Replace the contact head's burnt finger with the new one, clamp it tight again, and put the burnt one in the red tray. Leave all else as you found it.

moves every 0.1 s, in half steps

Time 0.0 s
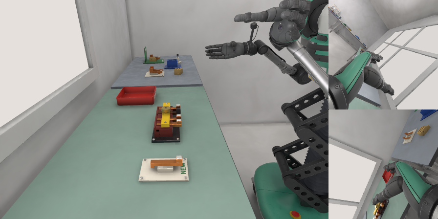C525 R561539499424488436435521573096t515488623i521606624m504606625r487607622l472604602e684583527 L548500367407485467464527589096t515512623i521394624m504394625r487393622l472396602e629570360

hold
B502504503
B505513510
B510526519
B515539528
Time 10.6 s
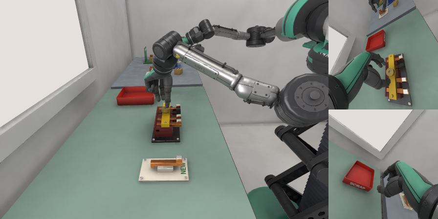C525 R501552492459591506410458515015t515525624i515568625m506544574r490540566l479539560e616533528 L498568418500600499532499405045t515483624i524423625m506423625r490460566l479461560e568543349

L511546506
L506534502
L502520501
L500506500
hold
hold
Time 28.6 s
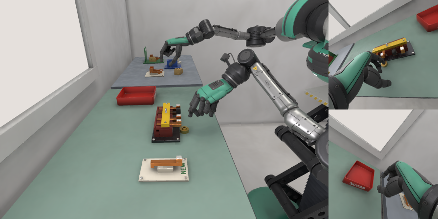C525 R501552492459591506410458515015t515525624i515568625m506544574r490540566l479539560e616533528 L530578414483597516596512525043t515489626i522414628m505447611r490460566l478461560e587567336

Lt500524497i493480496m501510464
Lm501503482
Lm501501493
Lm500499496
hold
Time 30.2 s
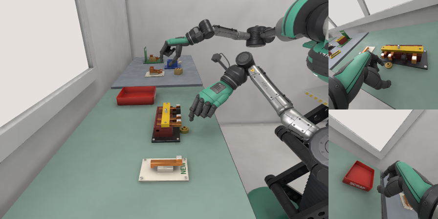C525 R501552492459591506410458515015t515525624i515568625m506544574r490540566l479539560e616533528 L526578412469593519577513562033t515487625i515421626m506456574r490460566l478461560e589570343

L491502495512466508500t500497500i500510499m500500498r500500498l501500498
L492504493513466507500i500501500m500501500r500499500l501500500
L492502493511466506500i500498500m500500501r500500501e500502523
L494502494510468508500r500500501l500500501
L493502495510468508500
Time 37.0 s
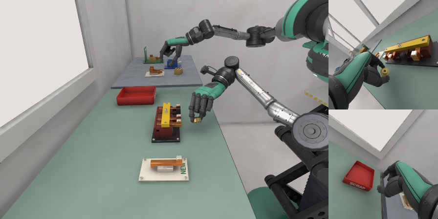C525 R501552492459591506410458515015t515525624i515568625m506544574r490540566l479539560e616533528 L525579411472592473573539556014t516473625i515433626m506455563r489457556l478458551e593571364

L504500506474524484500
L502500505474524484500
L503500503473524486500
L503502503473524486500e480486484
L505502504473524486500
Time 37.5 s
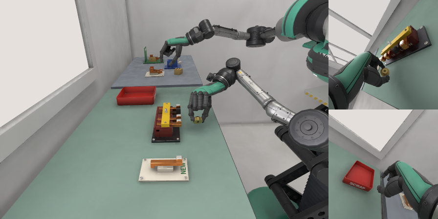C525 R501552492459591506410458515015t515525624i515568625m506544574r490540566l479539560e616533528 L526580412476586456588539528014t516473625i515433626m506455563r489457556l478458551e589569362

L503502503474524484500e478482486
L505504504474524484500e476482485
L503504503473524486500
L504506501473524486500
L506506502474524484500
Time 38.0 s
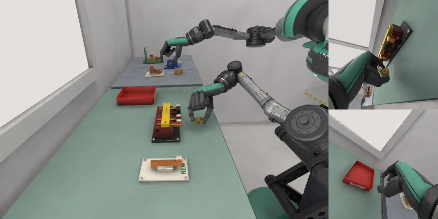C525 R501552492459591506410458515015t515525624i515568625m506544574r490540566l479539560e616533528 L527581412475576440595530498014t516473625i515433626m506455563r489457556l478458551e584565358

L506506502474524484500
L506506502474524484500
L504506501473524486500
L504506501473524486500
L506506502473524486500
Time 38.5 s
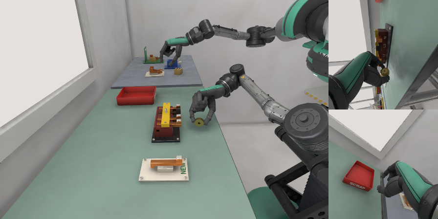C525 R501552492459591506410458515015t515525624i515568625m506544574r490540566l479539560e616533528 L528582412469563428595514472014t516473625i515433626m506455563r489457556l478458551e582563356

L506506502476524485500t499487496
L504506501481518489500
L502504501486512493500
hold
hold
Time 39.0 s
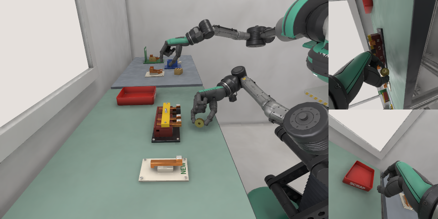C525 R501552492459591506410458515015t515525624i515568625m506544574r490540566l479539560e616533528 L528583412464555424591503459014t515473624i515433626m506455563r489457556l478458551e581562355

hold
L503498499500500500500
hold
L500500500
hold
hold
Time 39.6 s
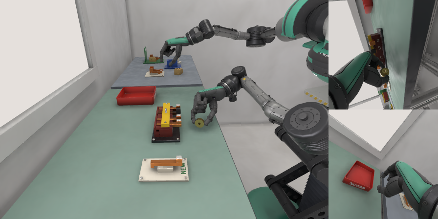C525 R501552492459591506410458515015t515525624i515568625m506544574r490540566l479539560e616533528 L528583412464554424591502459014t515473624i515433626m506455563r489457556l478458551e581562354

L502508501
L502516501
L501518498
L500514500
hold
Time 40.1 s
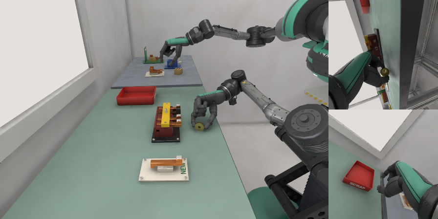C525 R501552492459591506410458515015t515525624i515568625m506544574r490540566l479539560e616533528 L528587412464554424591503459014t515473624i515433626m506455563r489457556l478458551e582563354

hold
hold
Lt500494499i501507499
L501500498t500501500i500501500
Li500499500
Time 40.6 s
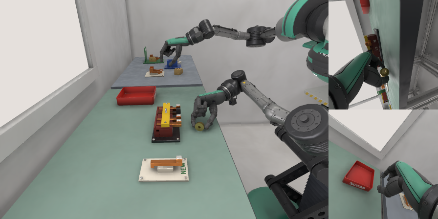C525 R501552492459591506410458515015t515525624i515568625m506544574r490540566l479539560e616533528 L528587412464554424591503459016t514475624i514432626m506455563r489457556l478458551e582563354

Lt500501500i500499500
Lt500501500i500498500
Lt500503500i500497500
Lt500508500i500492500m500501504r500500503l501502502
Lm500501506r500501504l501502503
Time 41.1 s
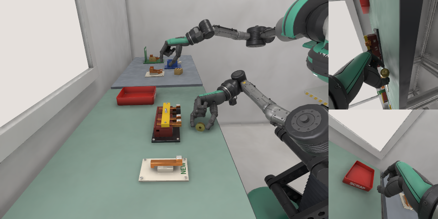C525 R501552492459591506410458515015t515525624i515568625m506544574r490540566l479539560e616533528 L528587412464554424591503459025t514480624i514425626m506456565r490458558l479459552e582563354

Lm500500506r501503504l501502506
Lt501502500m500500506r500501505
Lm500500505r500501505
Lr500499503l500500502
L500498500503500497500m500500502r500500502l500500502
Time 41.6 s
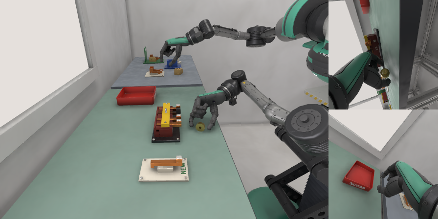C525 R501552492459591506410458515015t515525624i515568625m506544574r490540566l479539560e616533528 L528587412465555424591502459029t515483624i514422626m506456573r490459564l479461558e582563354

L498498499510500495500r500500502
L499496497518500491500
L499496496527500489500i501501499
L498494493533500486500
L498494493535500485500
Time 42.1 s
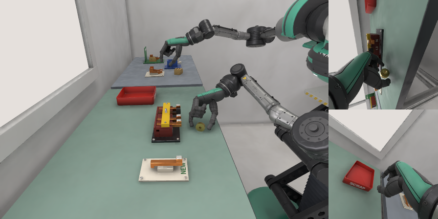C525 R501552492459591506410458515015t515525624i515568625m506544574r490540566l479539560e616533528 L528587412471573438591502459028t515483624i515423625m506456574r490460566l479461559e584565350

L498496495535500485500
L498496495535500485500
L498496493535500485500
L498496493535500485500
L498496493535500485500
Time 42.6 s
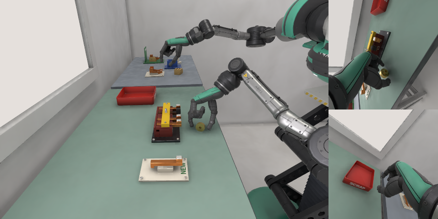C525 R501552492459591506410458515015t515525624i515568625m506544574r490540566l479539560e616533528 L528587411483592465591501460028t515483624i515423625m506456574r490460566l479461559e589569343

L498496493535502485500
L496496492535500485500
L496496492535500485500
L498498493535500485500
L498498493535500485500
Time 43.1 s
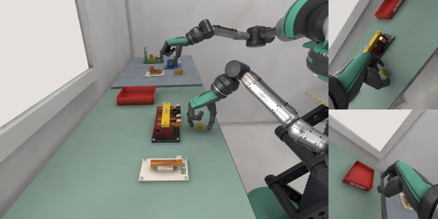C525 R501552492459591506410458515015t515525624i515568625m506544574r490540566l479539560e616533528 L528586410497600496591501459028t515483624i515423625m506456574r490460566l479461559e595573337

L496498492535500485500e521508478
L496500492535500485500
L496500492535500485500
L496500492535500485500
L498500493535500485500
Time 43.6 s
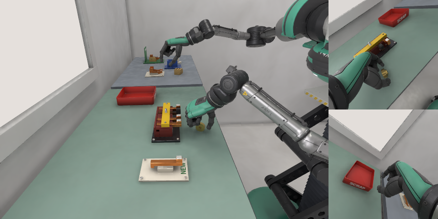C525 R501552492459591506410458515015t515525624i515568625m506544574r490540566l479539560e616533528 L527586410511596527591501459028t515483624i515423625m506456574r490460566l479461559e600575333

L498500493535500485500
L498500495535500485500
L496502494535500485500
L498502495530500487500
L498500495522500491500
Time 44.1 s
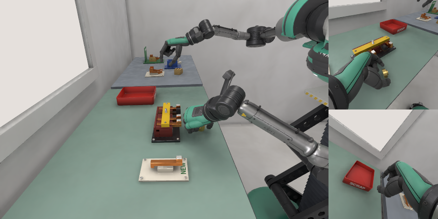C525 R501552492459591506410458515015t515525624i515568625m506544574r490540566l479539560e616533528 L527586409523581553591501459028t515483624i515423625m506456574r490460566l479461559e606577332

L499500497513500494500
L501500498505500498500
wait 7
L502500501
hold
hold
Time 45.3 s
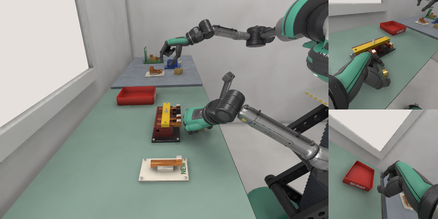C525 R501552492459591506410458515015t515525624i515568625m506544574r490540566l479539560e616533528 L527587409524579556591501459028t515483624i515423625m506456574r490460566l479461559e607578332

hold
L499502497
L498504495
hold
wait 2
Lt500495500i500504500
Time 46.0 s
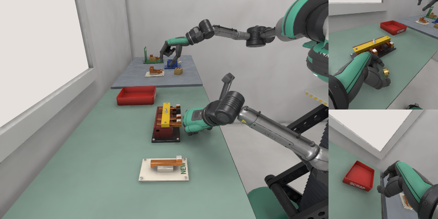C525 R501552492459591506410458515015t515525624i515568625m506544574r490540566l479539560e616533528 L527587408524579556591501459028t515483624i515423625m506456574r490460566l479461559e607578332

hold
Lt500495500i500504500
Lt500496500i500504500
Lt500496500
Lt500496500i500503500
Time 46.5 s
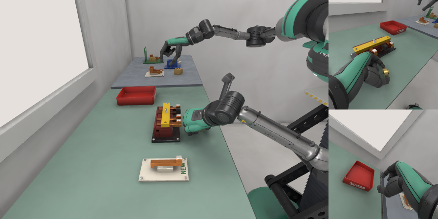C525 R501552492459591506410458515015t515525624i515568625m506544574r490540566l479539560e616533528 L527587408524579556591501459018t515476625i516430625m506456574r490460566l479461559e607578332

Lt500495500i500503500
Lt500495500i500503501
Lt499498500i499503500
Lt500497499i500502499
Lt501492498i501507498m500500498r500500498l500500498
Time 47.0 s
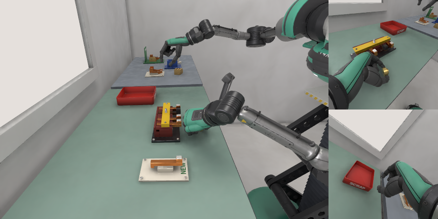C525 R501552492459591506410458515015t515525624i515568625m506544574r490540566l479539560e616533528 L527587408524579556591501459014t515473625i515431625m506456574r490460566l479461559e607578332

Lt501487496i501511497m500500497r500500497
L500496500497500501500i501512497m500500497r500500497l501500497
L502490501490500505500t501488497m500500497r500500497
L502484505480502508500i502513497m500500497r500500497l501499498
L504486508471502511500m500500497r500500497l501499498
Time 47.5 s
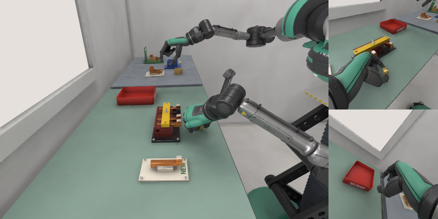C525 R501552492459591506410458515015t515525624i515568625m506544574r490540566l479539560e616533528 L527585409521585548591501458012t515472624i515432625m506456569r490460561l479460555e605577331

L503490510465502515500m500500497r500500497l500500498
L502492511464502517500i502512497m500500497l500500498
L504494512464502517500m500500497r500499497l500500498
L504494512465502515500
L504496512463502514500i501512497m500499498l500499498
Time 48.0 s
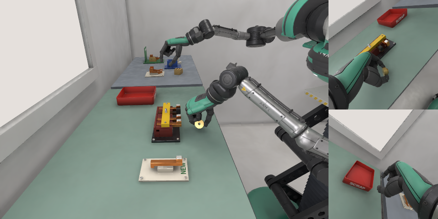C525 R501552492459591506410458515015t515525624i515568625m506544574r490540566l479539560e616533528 L527585410509597521590501457013t515472624i516432625m506456565r490459558l479460553e598574333

L504496514462502516500
L505496515464502517500m500499498r499499499
L504496512465502515500
L504498512465502515500
L504502512462502516500r500498499l500499500
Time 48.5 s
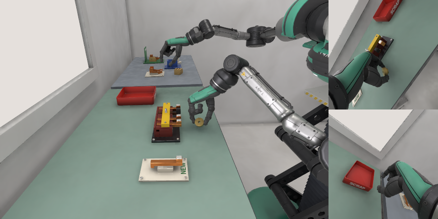C525 R501552492459591506410458515015t515525624i515568625m506544574r490540566l479539560e616533528 L528584412495599489590500456013t515472624i515432625m506455562r490458556l478459551e590570338

L504504512462502516500
L504502512463502514500
L504502512465500515500
L504504512464502517500
L504506512465502515500
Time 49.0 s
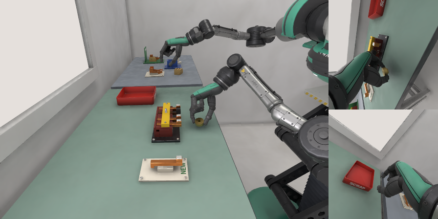C525 R501552492459591506410458515015t515525624i515568625m506544574r490540566l479539560e616533528 L528585415478586454589499455013t515472624i515432625m506455562r490457556l478458551e585566346

L503506510463502514500
L503506510463502514500
L505508510465502515500
L503506510470502513500
L502502505477500511500
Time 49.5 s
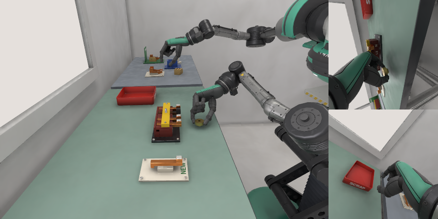C525 R501552492459591506410458515015t515525624i515568625m506544574r490540566l479539560e616533528 L528586416468565431589497455013t515472624i515432625m506455562r490457556l478458551e581562354

L501500503487500508500
hold
hold
hold
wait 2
L500504500
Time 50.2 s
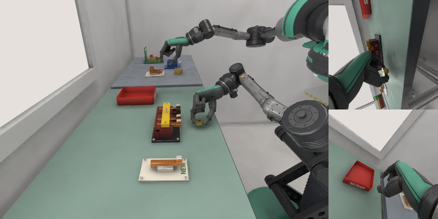C525 R501552492459591506410458515015t515525624i515568625m506544574r490540566l479539560e616533528 L529586417466562429589497455013t515472624i515432625m506455562r490457556l478458551e581562356

L500510500
L502512501
L502510501
hold
hold
L500500500
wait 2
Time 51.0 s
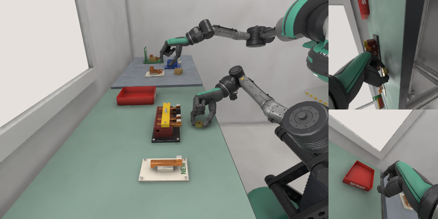C525 R501552492459591506410458515015t515525624i515568625m506544574r490540566l479539560e616533528 L529588417466562429589497455013t515472624i515432625m506455562r490457556l478458551e582562356

Lt500494499i501506499
L500498500t501500500i501500500
Lt500501500i500499500
L500494500t500501500i500498500
L500482500t500502500i500498500
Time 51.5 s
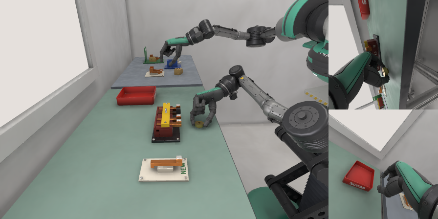C525 R501552492459591506410458515015t515525624i515568625m506544574r490540566l479539560e616533528 L529587417466562429589497455016t515474624i515430625m506455562r490457556l478458551e581562356

L498468499503498499500t500503500i500498500
L496460499514494496500t500509500i500493500m500501504r500502503l501502502e491488497
L496458501524492493500m500502507r500501503l500501503e491492495
L492456497530488494500m500501508r500502506l501502505
L492456497532488494500m500500506r500501504l500500504
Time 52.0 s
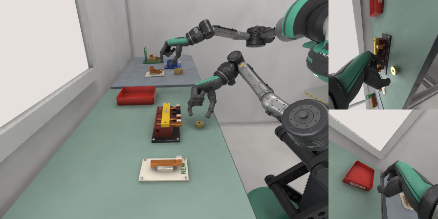C525 R501552492459591506410458515015t515525624i515568625m506544574r490540566l479539560e616533528 L528577417474575439592500461028t515483624i515423625m507456570r490459561l478460555e580561355

L492454497532488494500m500500505l500500502
L492458497530488494500r500500502l500500502
L494466500524490493500r500500502
L496476501516494497500r500500502
L498488499507496498500r500500502l501500501
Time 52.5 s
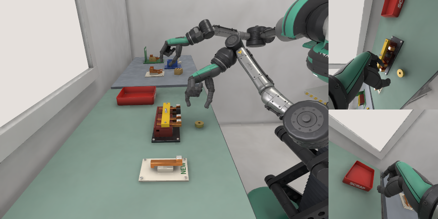C525 R501552492459591506410458515015t515525624i515568625m506544574r490540566l479539560e616533528 L526569417482587455595503469028t515483624i515423625m506457574r490459564l478460558e580561355

hold
L500500500500500500500l500500501
Lr500501501l500501501
hold
Lt500503501i500496501m499500505
Lt500512501i503486501m499496522
Lt500521500i505478500m498473543
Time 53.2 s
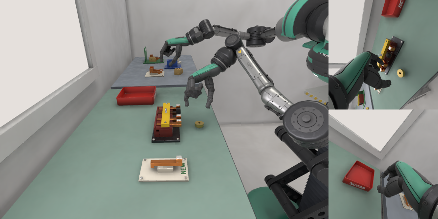C525 R501552492459591506410458515015t515525624i515568625m506544574r490540566l479539560e616533528 L526569417483587455595503470042t515491626i517413627m506455590r490460566l478461560e580561355

Lt500524498i506479498m500448543
Li506486498m500445525
Lt500508498m502466506
Lm501485499
hold
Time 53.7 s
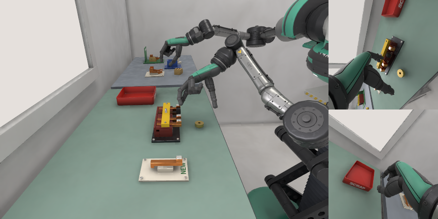C525 R501552492459591506410458515015t515525624i515568625m506544574r490540566l479539560e616533528 L526569417483587455595503470096t515512623i524394624m506397625r490460566l478461560e580561355

hold
hold
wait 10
L492498499507498498500t500496501i500501500m500502500
L481496500513496498500t500489501i500506501m500508500
L466494501520492497500t500484501i500511501m500513501
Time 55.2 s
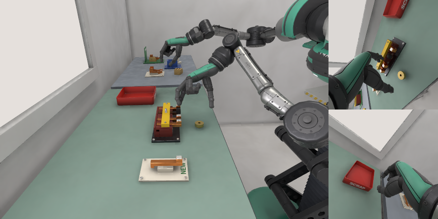C525 R501552492459591506410458515015t515525624i515568625m506544574r490540566l479539560e616533528 L523569417485590460596504472089t515504624i524399625m506400625r490460566l478461560e580561355

L455492501527488495500t500487500i500514500m500513500
L451492502531488492500t500488500i500512500m500512500
L449492501532488492500t500487500i500512500m500512500
L447492500532488494500t500493500i500513500m500512500e489486494
L447492500534488495500t500495500i500506500m500505500e482480485
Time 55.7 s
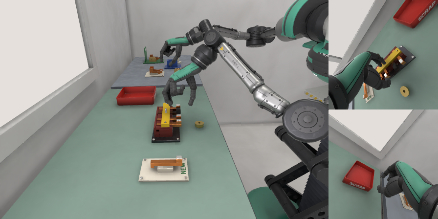C525 R501552492459591506410458515015t515525624i515568625m506544574r490540566l479539560e616533528 L510567419494599485599503483051t515486624i524421625m506420625r490460566l478461560e579559357

L448492498534486495500t500497500i500505500m500505500e481478483
L449494499532486494500e483480483
L454504498529488496500m500502500e487482483
L462518499525492496500t500493499i500504499m500504499r500499498l500499498e492490480
L477532498513496498500t500499500i500501500m501501500r500499500l501500500e501504485
